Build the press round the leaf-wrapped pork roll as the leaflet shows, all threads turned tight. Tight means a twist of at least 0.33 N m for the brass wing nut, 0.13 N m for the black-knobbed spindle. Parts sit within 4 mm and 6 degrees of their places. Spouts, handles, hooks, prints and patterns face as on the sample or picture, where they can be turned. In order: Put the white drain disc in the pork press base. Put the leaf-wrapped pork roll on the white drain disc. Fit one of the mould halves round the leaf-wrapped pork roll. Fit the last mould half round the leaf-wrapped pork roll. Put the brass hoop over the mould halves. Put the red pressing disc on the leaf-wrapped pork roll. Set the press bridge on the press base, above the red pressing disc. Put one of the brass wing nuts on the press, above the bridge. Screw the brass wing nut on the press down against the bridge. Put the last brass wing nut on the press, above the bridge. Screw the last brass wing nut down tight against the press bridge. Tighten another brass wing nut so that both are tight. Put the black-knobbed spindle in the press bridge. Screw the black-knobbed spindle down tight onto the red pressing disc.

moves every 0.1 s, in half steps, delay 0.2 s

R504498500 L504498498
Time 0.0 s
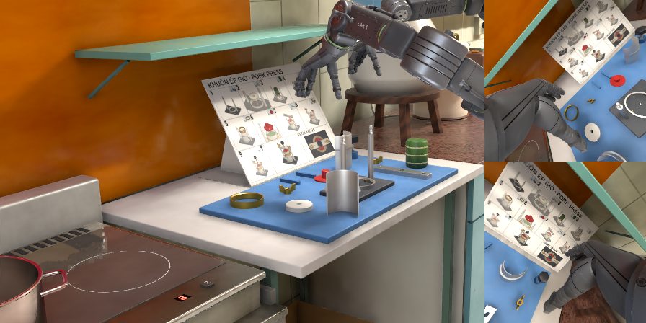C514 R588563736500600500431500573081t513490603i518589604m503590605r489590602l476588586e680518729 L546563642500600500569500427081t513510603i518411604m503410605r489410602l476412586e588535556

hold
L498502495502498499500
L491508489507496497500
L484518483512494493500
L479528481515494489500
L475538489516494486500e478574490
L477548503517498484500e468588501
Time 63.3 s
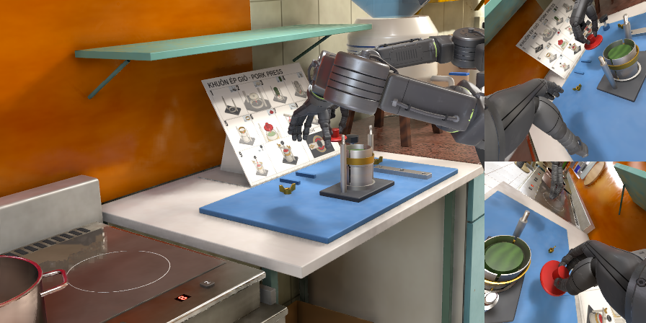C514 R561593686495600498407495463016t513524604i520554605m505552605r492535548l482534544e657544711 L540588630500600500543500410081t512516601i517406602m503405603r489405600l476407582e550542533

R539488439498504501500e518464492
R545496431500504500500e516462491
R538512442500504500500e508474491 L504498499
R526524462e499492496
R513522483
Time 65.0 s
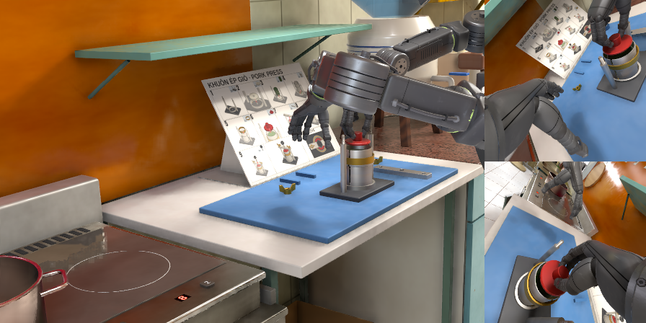C514 R571594669496600498406495467017t513524604i520554605m505553605r491536547l482535543e661536709 L540588630500600500543500410081t512516601i517406602m503405603r489405600l476407582e550542533

R502516499
R504516499
R504516499
R504512499
R502506499
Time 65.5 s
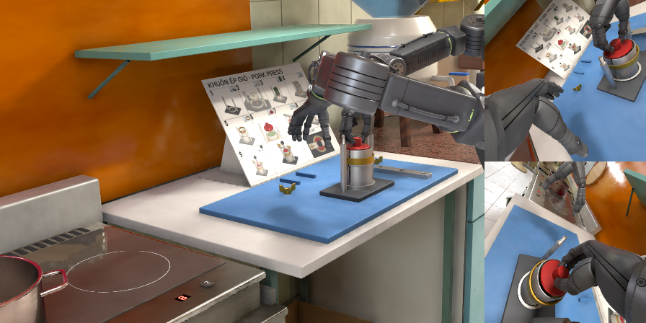C514 R571598669498600496406497467017t513524604i520554605m505553605r491536547l482535543e660539710 L540588630500600500543500410081t512516601i517406602m503405603r489405600l476407582e550542533

R502502499
hold
hold
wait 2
Rt500506499i499497499m500498500
R502496499t499500500i500499500m500499500
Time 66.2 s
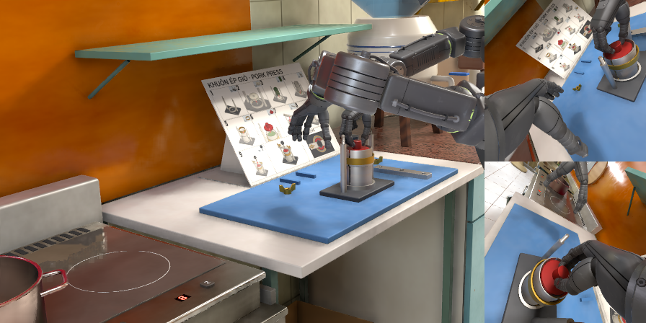C514 R571599669498600496406497467017t513524604i520554605m505553605r491536547l482535543e660539710 L540588630500600500543500410081t512516601i517406602m503405603r489405600l476407582e550542533

Rt500499500i500501500m500501500
R504494501t500499500i500502500m500502500
R506476500t500498500i500503500m500503500
R513454502500498500500t500501500i500499500m500499500
R534442508500492500500t500496500i500504500m500505500r500500501l500500501e538488507
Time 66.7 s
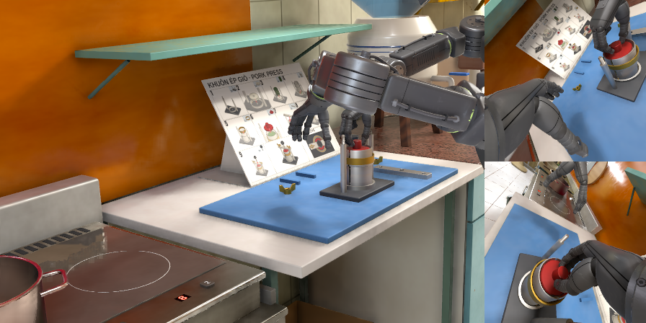C514 R571598669498600496406497467021t512522604i520556605m505555605r491536547l482535543e660539710 L540588630500600500543500410081t512516601i517406602m503405603r489405600l476407582e550542533

R557444513501484502500t500490500i500510500m500511500r500499504l501498502e557496515
R571464517501480502500t500489500i500511500m500513500r500499503l501498503e567508520
R571488519500480500500i500508500r500498505l501498503
R565504519500482500500r500500503l500499504
R559512521500482500500r500501503
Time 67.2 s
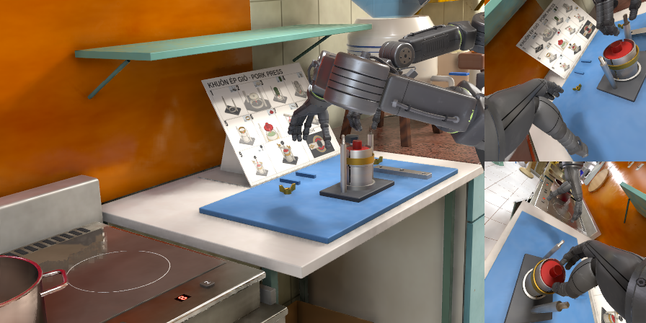C514 R580588672497600496409496459041t512513605i520566605m505566605r491535550l482533545e672539713 L540588630500600500543500410081t512516601i517406602m503405603r489405600l476407582e550542533

R565520532502478499500r500500502
R576524547502474499500l500500501
R575526562502472499500l500500501e571546513
R564526570501472502500r500500501e559544508
R545522561500476500500r500500501e539530504
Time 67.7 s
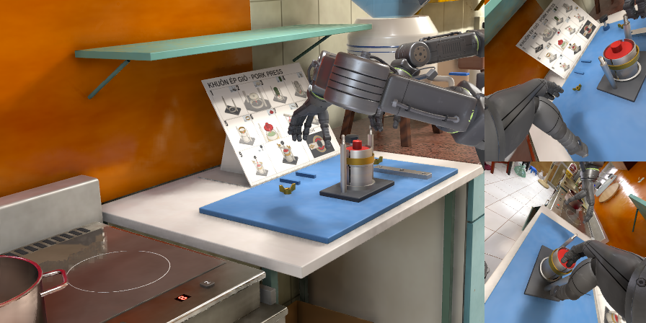C514 R595592680498600496417496444045t512510604i520568605m505568605r491535554l482532549e687548717 L540589630500600500543500410081t512516601i517406602m503405603r489405600l476407582e550542533

R529518552500482500500
R522522550502484499500r500499501
R522532554502484499500
R524554555503484501500
R523576551503486501500
